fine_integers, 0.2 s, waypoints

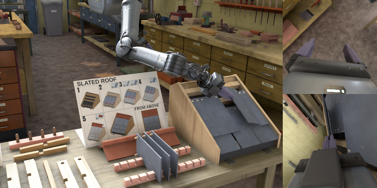R 265 -746 206, 81 -22 -54, -40 46 -79, 4. L 427 382 140, 55 -38 -74, -75 -61 -25, 94. Base. Camera -598 -1732 671, 39 85 -35, 91 -41 1
26532,-74643,20555,-10493,20118,-8414,436,42748,38236,13995,25235,-13539,10890,9400,0,0,0

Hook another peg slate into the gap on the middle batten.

26634,-74320,20048,-10543,20022,-8499,1942,42776,38223,14009,25233,-13540,10894,9400,-10,7,0
